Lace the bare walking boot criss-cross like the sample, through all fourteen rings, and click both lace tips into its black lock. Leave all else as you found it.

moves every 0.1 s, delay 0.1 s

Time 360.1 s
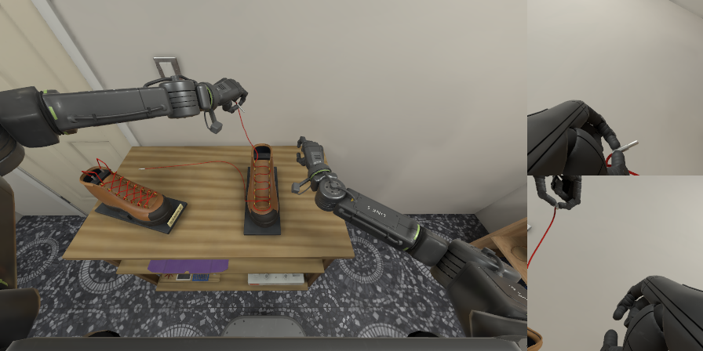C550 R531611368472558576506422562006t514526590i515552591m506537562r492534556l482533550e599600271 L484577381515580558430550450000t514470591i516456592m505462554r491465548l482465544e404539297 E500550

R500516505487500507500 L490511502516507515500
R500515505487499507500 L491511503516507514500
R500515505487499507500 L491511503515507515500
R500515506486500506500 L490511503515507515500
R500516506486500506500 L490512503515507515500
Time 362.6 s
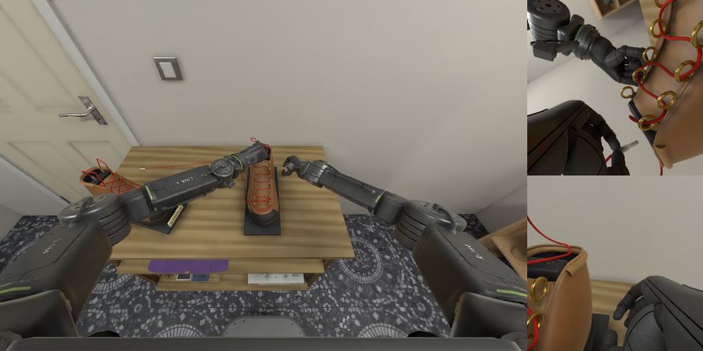C550 R522648380441578520523493597006t514526590i515552591m506537562r492534556l482533550e584593290 L497621384503525597400507501000t514470591i516456592m505462554r491464548l482465544e418590294 E500550

hold
L500499499
hold
R499499498
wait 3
L501500499
L501501500499500499500
L501502500
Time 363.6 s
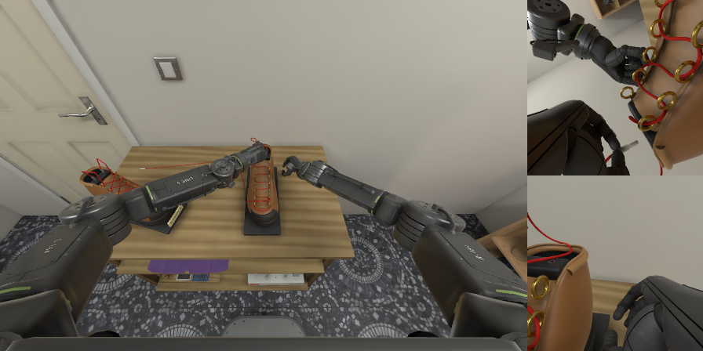C550 R522648380441578520523493597006t514526590i515552591m506537562r492534556l482533550e584593290 L497622384503525597400507501000t514470591i516456592m505462554r491464548l482465544e418590294 E500550

L501501500499500499500
L501501500
hold
hold
hold
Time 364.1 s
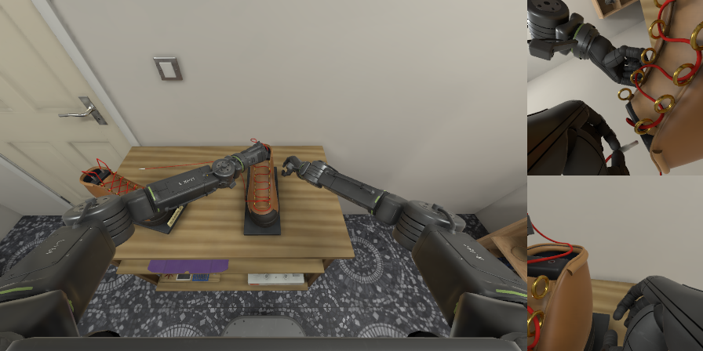C550 R522648380441578520523493597006t514526590i515552591m506537562r492534556l482533550e584593290 L497623385503526596400509501000t514470591i516456592m505462554r491464548l482465544e420591294 E500550

hold
L500500499499500499500
L500501499498500499500t501494497i500503498
L500502499497500499500
L501503499
L500502499
L500502499
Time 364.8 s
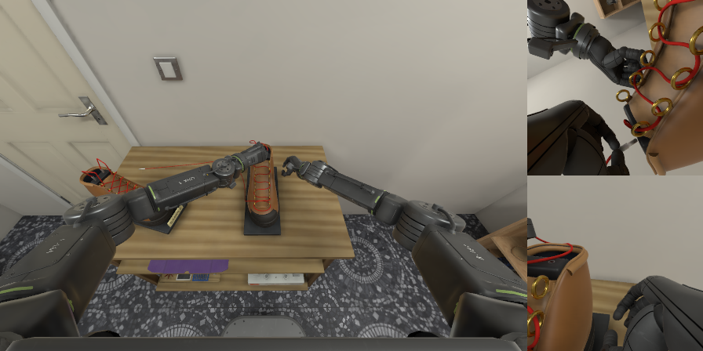C550 R522648380441578520523493597006t514526590i515552591m506537562r492534556l482533550e584593290 L497624385504529596400510501000t515469590i516456592m505462554r491464548l482465544e420591294 E500550

L500502499
L500502499
hold
hold
hold
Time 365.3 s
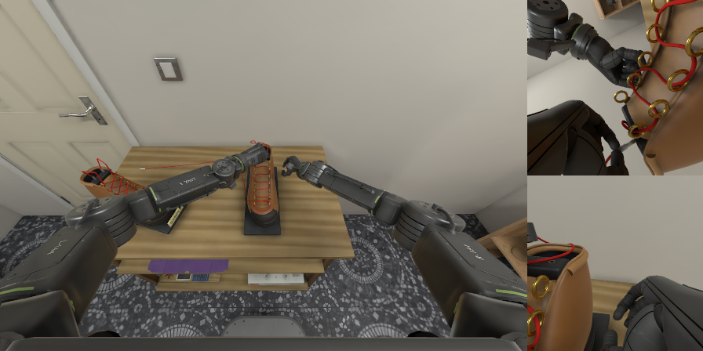C550 R522648380441578520523493597006t514526590i515552591m506537562r492534556l482533550e584593290 L497625385504529596400510501000t514468590i516455592m505462554r491464548l482465544e420592294 E500550

hold
hold
hold
L500499499
L500498499
L500497498500500502500
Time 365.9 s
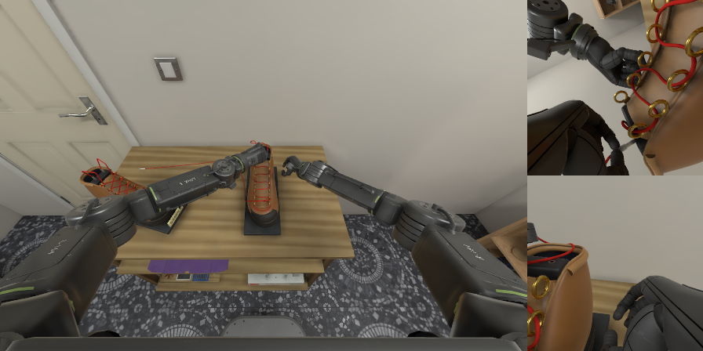C550 R522648380441578520523493597006t514526590i515552591m506537562r492534556l482533550e584593290 L497625385504529596400510501000t514468590i516455592m505462554r491464548l482465544e420592294 E500550

L500496498501500504500
L500496498501500506500
L499497498501500507500
L499498499501500506500
L499499499
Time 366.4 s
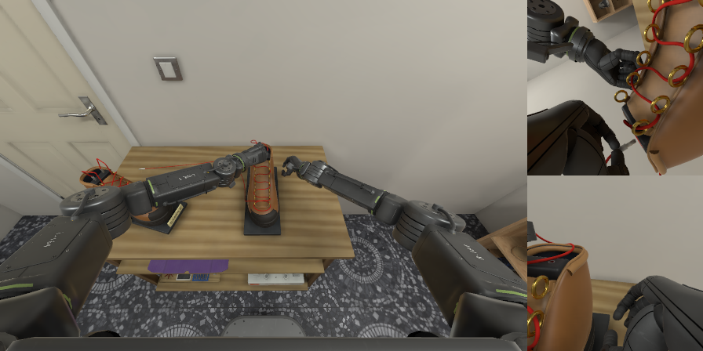C550 R522648380441578520523493597006t514526590i515552591m506537562r492534556l482533550e584593290 L497624384502528596400502501000t515468590i516455592m505462554r491464548l482465544e419587297 E500550

Lt501496498i501505497
hold
hold
hold
hold
hold
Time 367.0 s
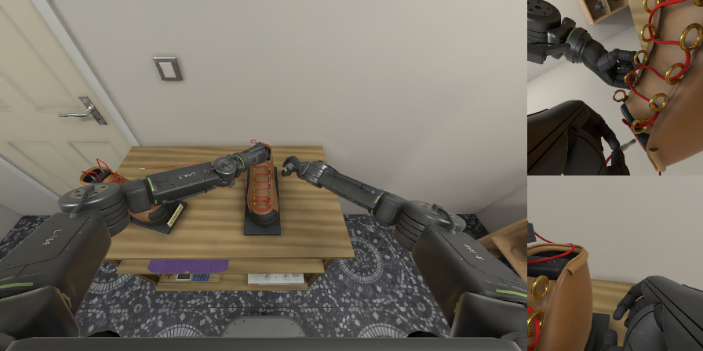C550 R522648380441578520523493597006t514526590i515552591m506537562r492534556l482533550e584593290 L497624384501528596400500501000t515469590i516455592m505462554r491464548l482465544e419585298 E500550

hold
L499500499
L499501498
L499501498
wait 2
L500500499
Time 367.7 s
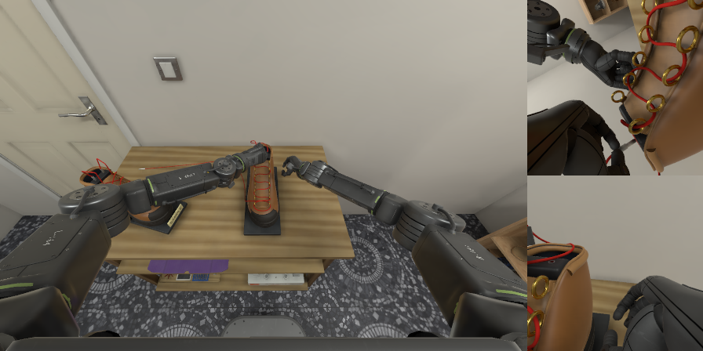C550 R522648380441578520523493597006t514526590i515552591m506537562r492534556l482533550e584593290 L497624384501528596400501501000t515469590i516455592m505462554r491464548l482465544e419586297 E500550

hold
L500501499
hold
L500501499
L500501499
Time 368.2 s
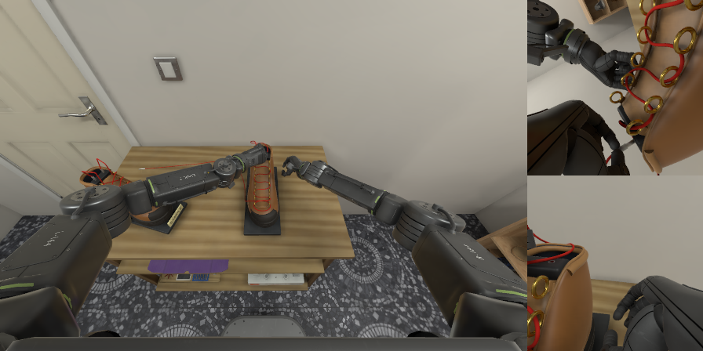C550 R522648380441578520523493597006t514526590i515552591m506537562r492534556l482533550e584593290 L497625384501528596400501501000t515469590i516455592m505462554r491464548l482465544e419586297 E500550

hold
hold
L500500499
hold
hold
Lt501494497i502507496
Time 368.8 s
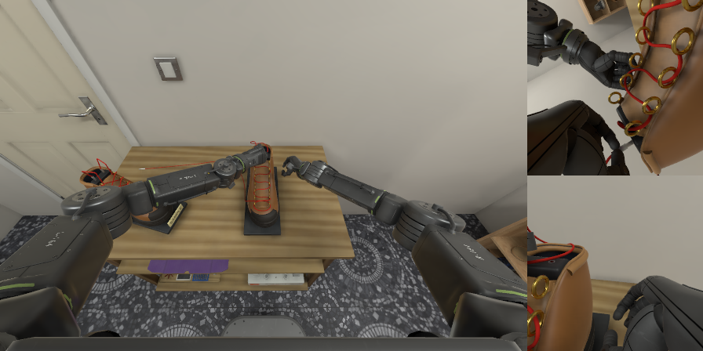C550 R522648380441578520523493597006t514526590i515552591m506537562r492534556l482533550e584593290 L497625385501528596400501501000t515469590i516455592m505462554r491464548l482465544e420587297 E500550

Lt502488494i503512492m500501501
L500500499t502482489i503518487
L499501499t503481488i503519485m500500499
L499501499r500499499l500500499
L499502499i505519484
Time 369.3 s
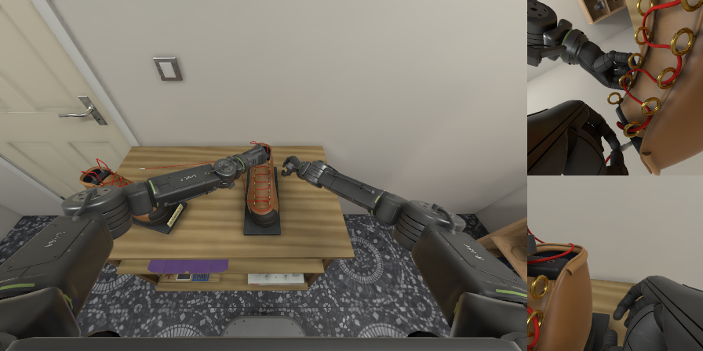C550 R522648380441578520523493597006t514526590i515552591m506537562r492534556l482533550e584593290 L497626385501528596400501501000t514468590i516455593m505463555r491464548l482465544e420587297 E500550

L500503499m500500499
L500503499r500500499
L500504498
L500505498
hold
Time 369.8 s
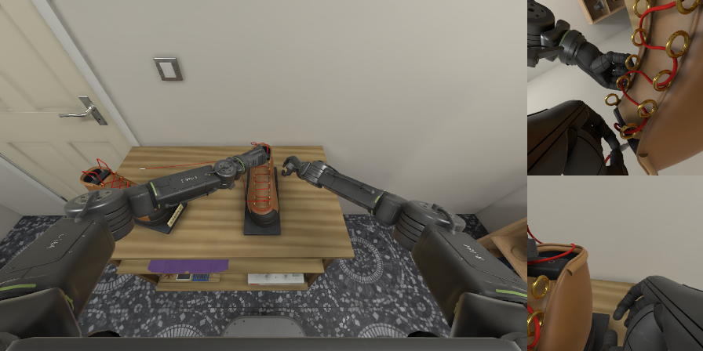C550 R522648380441578520523493597006t514526590i515552591m506537562r492534556l482533550e584593290 L497627385501528596400501501000t514468590i516455593m506463553r491464547l482465543e420588297 E500550

L499503499
L499500499
L500498499
hold
hold
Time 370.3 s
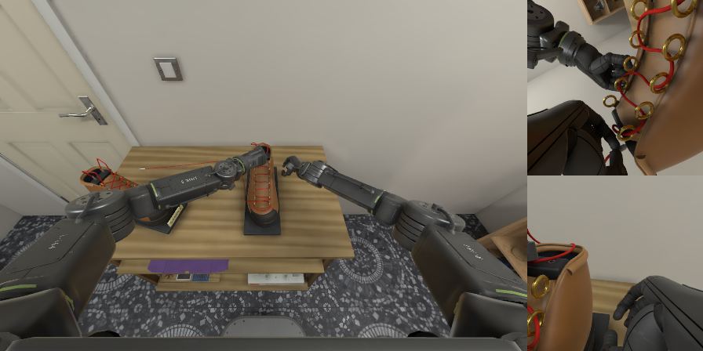C550 R522648380441578520523493597006t514526590i515552591m506537562r492534556l482533550e584593290 L497627385501528596400501501000t513468590i516455593m506463553r491464547l482465543e420589296 E500550

hold
L500498499
hold
L500497499
hold
L500497499
hold
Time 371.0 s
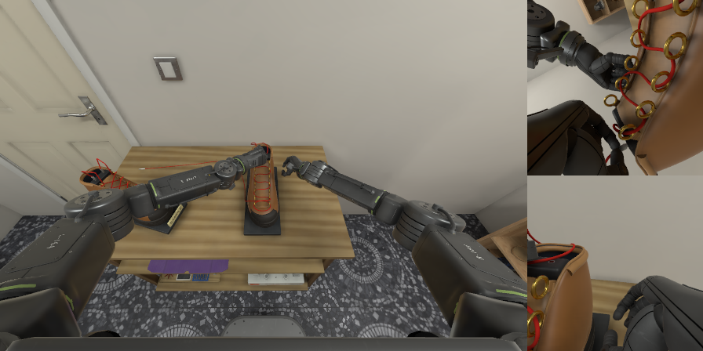C550 R522648380441578520523493597006t514526590i515552591m506537562r492534556l482533550e584593290 L497627384501528596400501501000t514468590i516456593m506463553r491464547l482465543e420588296 E500550

hold
hold
hold
Lt502490495i503511493
Lt499500500i500501500
Lt500501500i500499500
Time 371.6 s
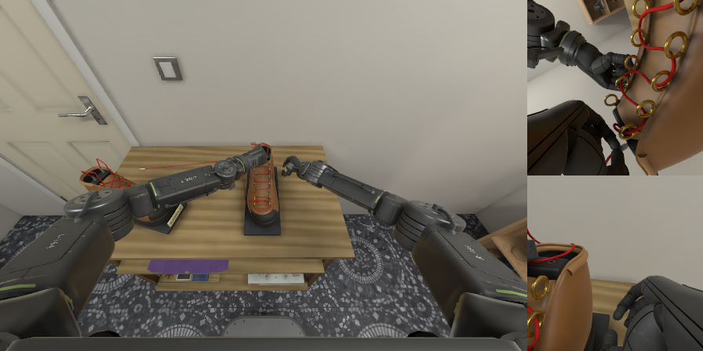C550 R522648380441578520523493597006t514526590i515552591m506537562r492534556l482533550e584593290 L497627384501528596400501501000t515468590i516456593m506463553r491464547l482465543e420588296 E500550

Lt500502500i500498500
Lt500502500i500497500
Lt500503500i500497500
Lt500506500i499492499m500501503r500502502l500500502
Lt500504500i499494499m500501506r500502503l500501503
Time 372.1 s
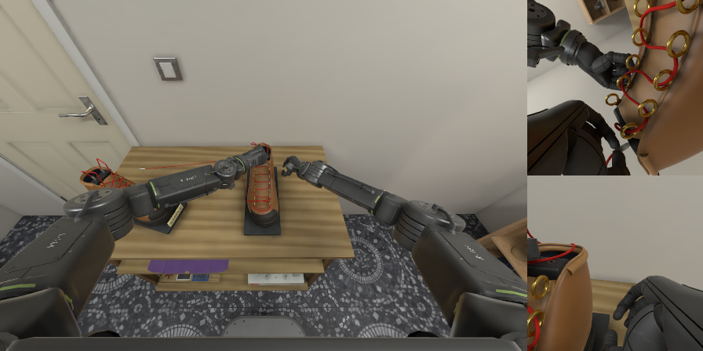C550 R522648380441578520523493597006t514526590i515552591m506537562r492534556l482533550e584593290 L497626385501528596400501501001t515471591i516453593m506463553r491464547l482465543e420588297 E500550

Lt499502500m500501506r500501505l501503504
Lm500500505l501501504
Lt500499500m500500504r500500502l500500503
Lr500500502l500500502
hold
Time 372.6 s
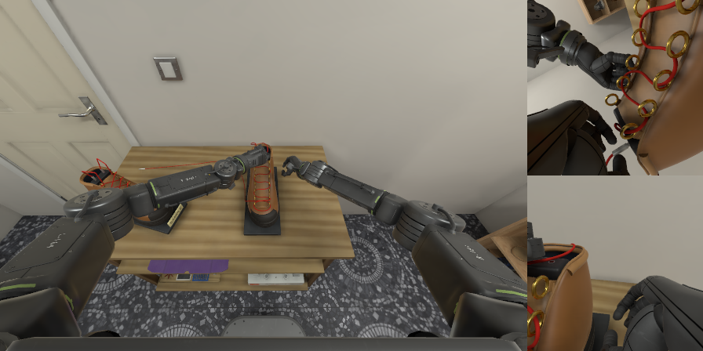C550 R522648380441578520523493597006t514526590i515552591m506537562r492534556l482533550e584593290 L497626385501528596400501501006t514474591i515447592m506464561r491466552l482467548e420588296 E500550

Lr500500502l500500501
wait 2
L500498499501500500500r500500501l501500501
L500497499504500500500
L500495499507500500500
L500494499510500500500e504517491
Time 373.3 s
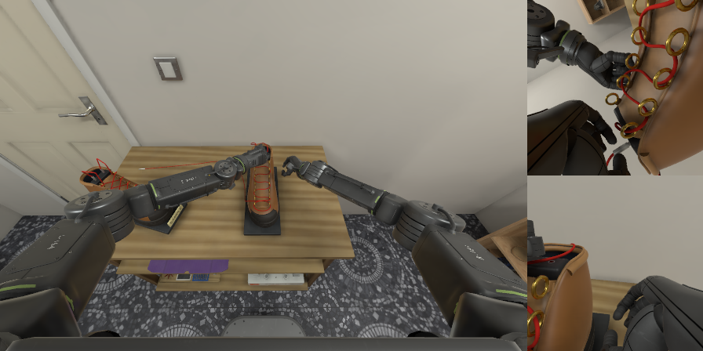C550 R522648380441578520523493597006t514526590i515552591m506537562r492534556l482533550e584593290 L497626385501525597400501501006t515474591i515447592m506464562r492466555l482467550e420589296 E500550

L500493499511500500500e505520489
L500493498511500500500e507523487
L499495498510499501500
L499496498508499501500
hold
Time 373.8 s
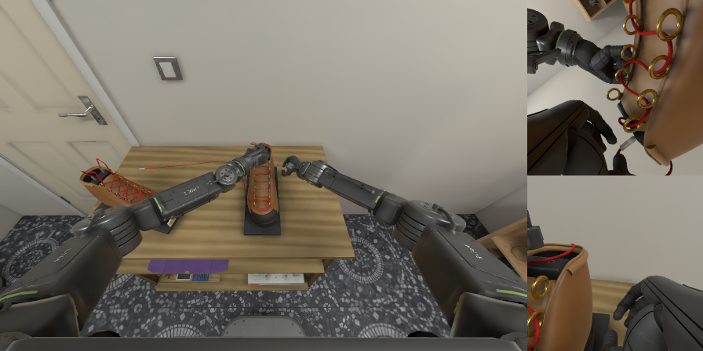C550 R522648380441578520523493597006t514526590i515552591m506537562r492534556l482533550e584593290 L497623385501510599400500501006t515474591i515447592m506464562r492466555l482467550e422597291 E500550

L500497499503500500500
hold
hold
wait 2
L500500498t500496500i501505500
L500502497
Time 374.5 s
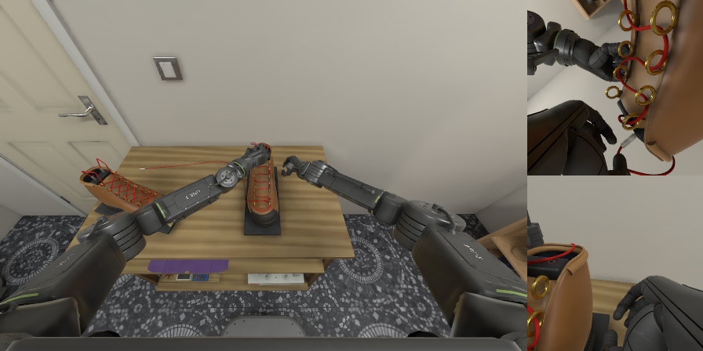C550 R522648380441578520523493597006t514526590i515552591m506537562r492534556l482533550e584593290 L497623385501507600400500501006t515474591i515447592m506464562r492466555l482467550e423600289 E500550

Li501505500
Lt500497500i500505500
Li500505500
Lt500497500i501505500
Lt500496500
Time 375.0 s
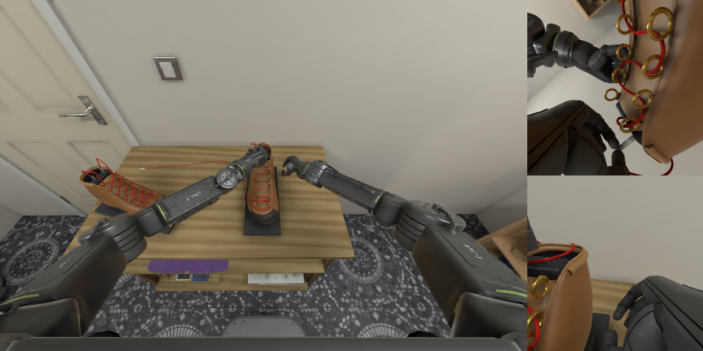C550 R522648380441578520523493597006t514526590i515552591m506537562r492534556l482533550e584593290 L497623385501507600400500501000t515469591i516454592m506464562r492466555l482467550e423601288 E500550

Lt500496500i500501500
Lt500495499
Lt500495499
Lt500495499
Lt500494499i500501499
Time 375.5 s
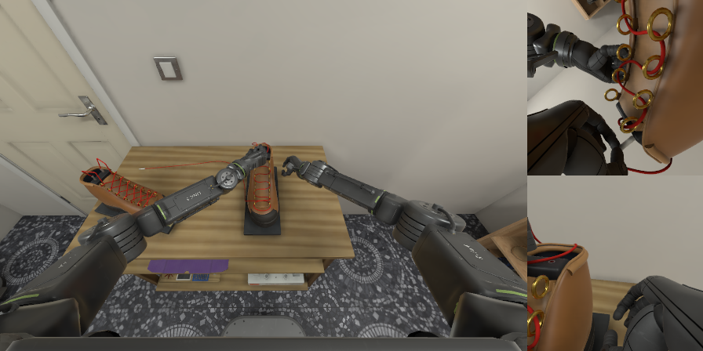C550 R522648380441578520523493597006t514526590i515552591m506537562r492534556l482533550e584593290 L497623385501507600400500501000t514465591i516455593m506464562r492466555l482467550e423601288 E500550

Lt501498498i501503498
Lt501495496i501506496m500500499r500500499l500500498
Lt501491494i502510494m500500497r500500497
Lt501489493i502511493
L500500499m500500497r500500498l501500498
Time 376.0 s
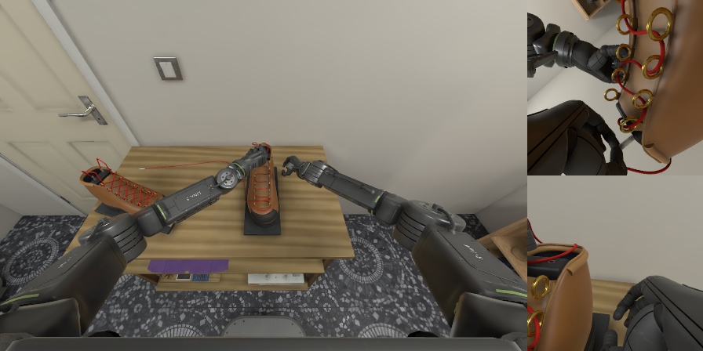C550 R522648380441578520523493597006t514526590i515552591m506537562r492534556l482533550e584593290 L497623385501507600400500501000t514465591i516455592m506464560r492466553l482467549e423601288 E500550

L500501499m500500497r500500498
L500502499r500500498l501500498
L500503499t502487492i502513492m500500497r500500498l500500498
L500504499t503485491i503514490r500500498l500500498
L500505499t503484489i503516488m500500497r500500498l500500498
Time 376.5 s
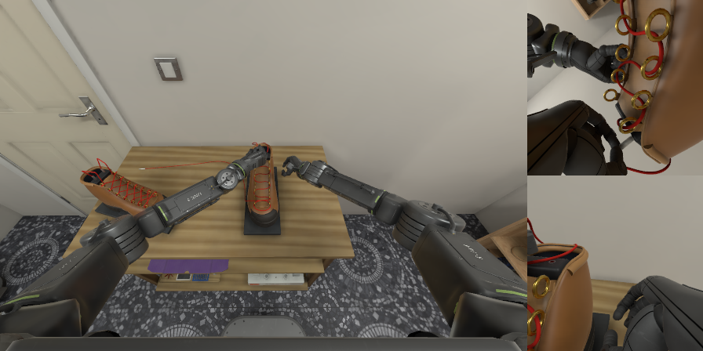C550 R522648381441578520523493597006t514526590i515552591m506537562r492534556l482533550e584593291 L497624385501506600400500501000t514465591i516455593m506464556r492466551l482467546e424602288 E500550

L501505498499500500500t504482487i504517486r500499498
L501506499t504481486i504519485m500499498r500499498l500499498
Lt505480485i505519484
Lm500499499r500499499
Lt505480485l500499499
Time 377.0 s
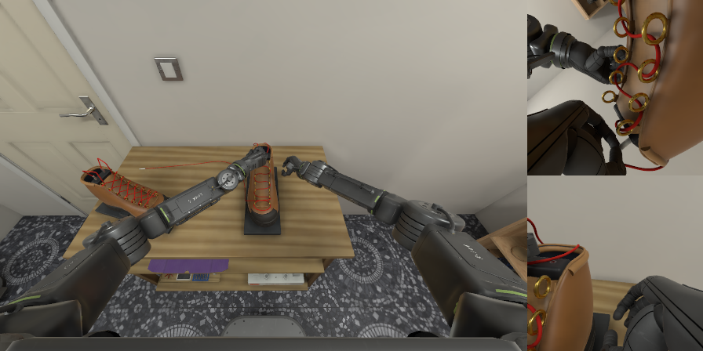C550 R522648381441578520523493597006t514526590i515552591m506537562r492534556l482533550e584593291 L497625386501507600400500501000t514464591i516455592m506463553r492465548l482466543e425603289 E500550

hold
Lr499499499
hold
L500503499
L500501499
L501498499
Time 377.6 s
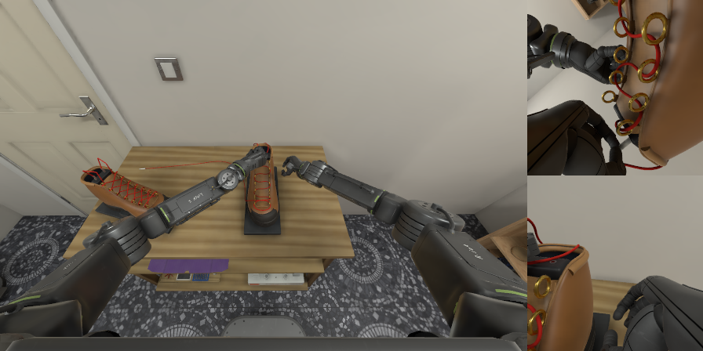C550 R522648381441578520523493597006t514526590i515552591m506537562r492534556l482533550e584593291 L497625386501507600400500501000t514464591i516455592m506462552r491464547l482465542e425603289 E500550

L501496499
hold
L500496498
hold
hold
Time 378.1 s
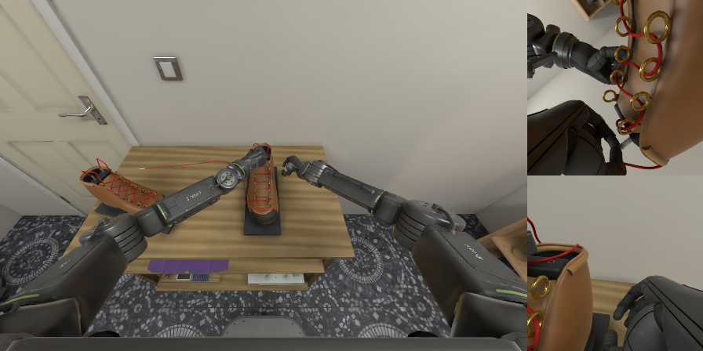C550 R522648380441579520523493597006t514526590i515552591m506537562r492534556l482533550e584593290 L497624385501508600400500501000t514464591i516455592m506462552r491464547l482465542e424601288 E500550

hold
hold
hold
L501496498
hold
hold
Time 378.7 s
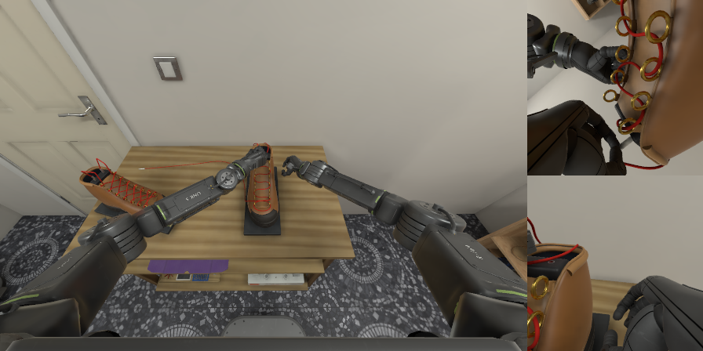C550 R522648380441578520523493597006t514526590i515552591m506537562r492534556l482533550e584593290 L497624384501507600400500501000t514464591i516455592m506462552r491464547l482465542e423601288 E500550

Lt504484489i504516488
Lt503488493i503512492l500499500
Lt502490494i502510493
Lt503489493i503511492
Li502511493
Ll500501500
hold
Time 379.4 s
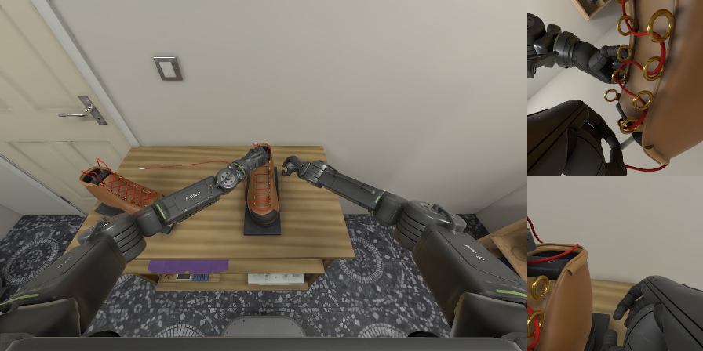C550 R522648380441579520523493597006t514526590i515552591m506537562r492534556l482533550e584593290 L497624384501507600400500501000t514465591i516455592m506462552r491464547l481464542e423600288 E500550

L500499498t501491494i501508494m500500501r500500501l500501501
L500500498t501499497i500501497m500501505r501501504l501502502
Lt500507499i498494499m500499506r501502507l501502505
Lt499509500i496492500m500501508r500501504l501501506
Lt500509501i498492501
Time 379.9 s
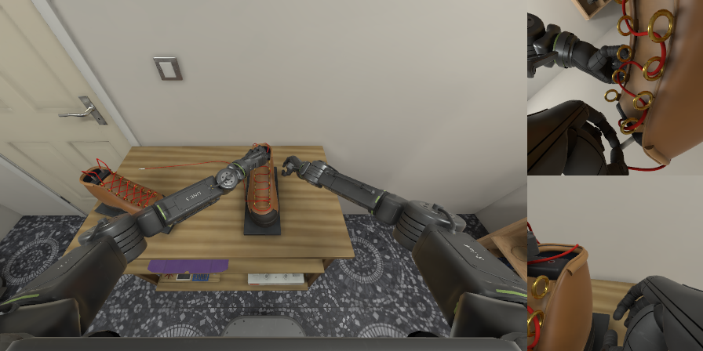C550 R522648380441578520523493597006t514526590i515552591m506537562r492534556l482533550e584593290 L497624384501507600400500501000t515468590i516452591m506462558r492466552l482467546e423601288 E500550

Lt500505500i499496500r500500502l500500503
Li500499500
Lt499500500
L500498497r500500501
L500498494t500499500
L500496491r500501501
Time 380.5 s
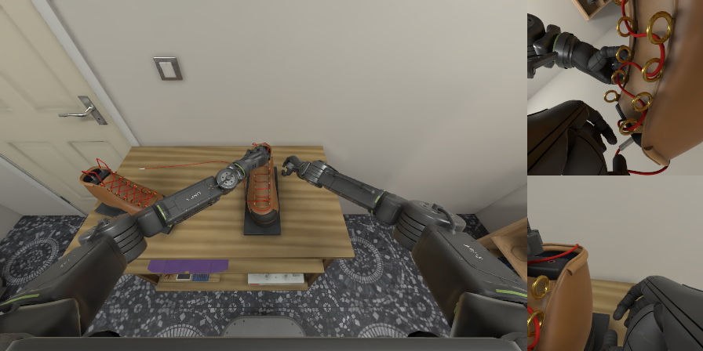C550 R522648380441578520523493597006t514526590i515552591m506537562r492534556l482533550e584593290 L497624384501507600400500501006t514474590i515447592m506464562r492466554l482467550e423601288 E500550

L500495487
L500492484
L500490482
L500487482
L500486482
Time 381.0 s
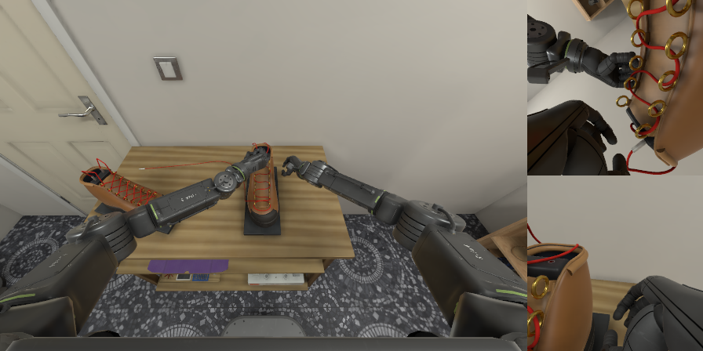C550 R522648380441578520523493597006t514526590i515552591m506537562r492534556l482533550e584593290 L497622379500507600400500500006t514474590i515447592m506464562r492466555l482467550e418598288 E500550

L500487485
L500490489
L500494493
hold
hold
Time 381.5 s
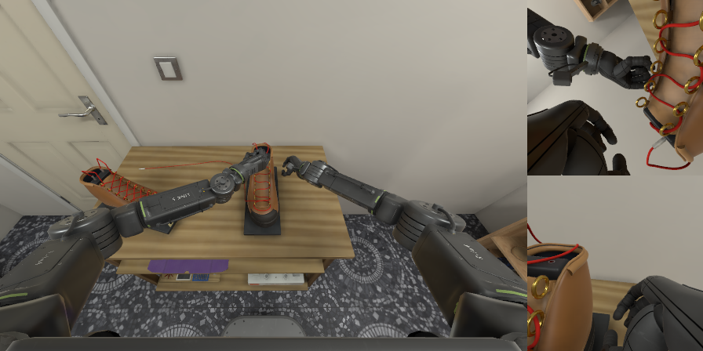C550 R522648380441578520523493597006t514526590i515552591m506537562r492534556l482533550e584593290 L497617373500507600400500500006t514474590i515447592m506464562r492466555l482467550e414594289 E500550

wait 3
L500500499
hold
L500500499
hold
hold
R503496498 L493493492500500499500
